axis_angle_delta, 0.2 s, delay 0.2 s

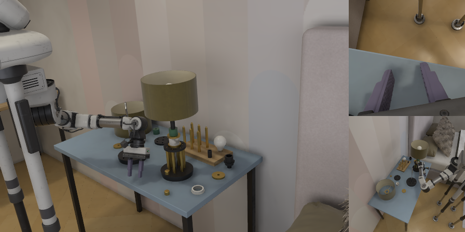R 531 -119 42, -39 -17 -91, -38 92 -1, 40. Base. Camera -259 -1215 802, 65 67 -35, 69 -72 -8

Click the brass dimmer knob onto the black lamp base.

position: 0.4 -5.7 -0.4; rotation: -0.09 0.14 0.99 18.8
base: 0.0 0.0 0.0
